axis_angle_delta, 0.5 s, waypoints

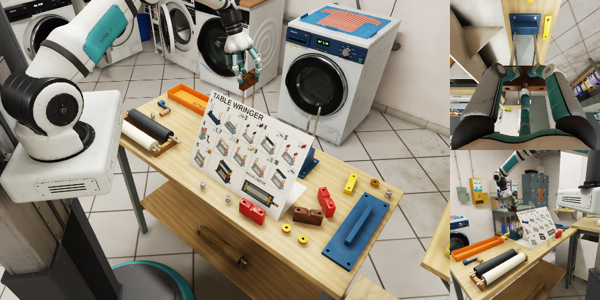R 570 467 296, 24 -27 -93, 94 -17 29, 65, tips 0 -21 147, 19 -6 147, 32 41 149, -29 40 146, -50 -18 150. Base. Camera 359 -593 879, 9 74 -67, 99 -13 -1

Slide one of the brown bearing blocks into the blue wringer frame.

position: 0.0 0.1 -3.3; gripper: 5.0; index: 0.0 0.0 0.0; middle: -0.7 -0.7 -0.1; ring: 0.0 0.0 0.0; little: 0.8 0.4 -0.1
